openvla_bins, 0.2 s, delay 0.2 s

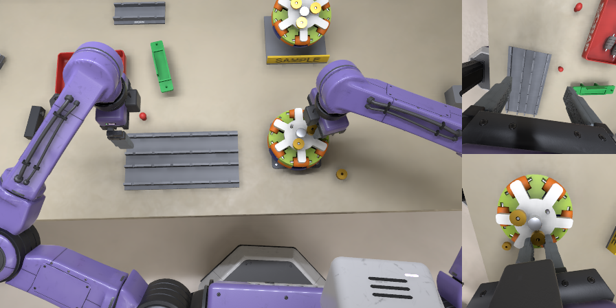R 196 -60 920, 0 28 96, -27 -92 27, 24. L -216 -69 840, 0 29 96, -3 -96 29, 94. Base. Camera 963, 0 -29 -96

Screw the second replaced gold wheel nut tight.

127 129 128 128 140 171 56 128 128 128 128 128 128 255 128 128 128
